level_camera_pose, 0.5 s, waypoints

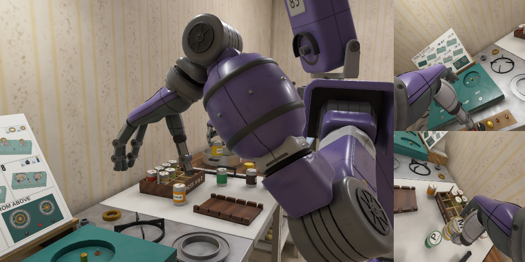R 84 271 1247, 1 100 -1, -98 1 -21, 24, tips 16 20 124, 16 74 125, 7 45 63, -10 43 55. L -69 146 499, 0 100 0, 93 0 -36, 96, tips 15 12 123, 21 -106 124, 4 -106 125, -13 -107 122. Base. Camera 1292, 0 17 98, 100 1 0
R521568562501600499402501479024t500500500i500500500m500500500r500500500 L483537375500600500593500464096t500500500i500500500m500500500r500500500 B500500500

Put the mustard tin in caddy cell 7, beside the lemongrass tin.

R478574560500600500402500479009t501517496i502482496
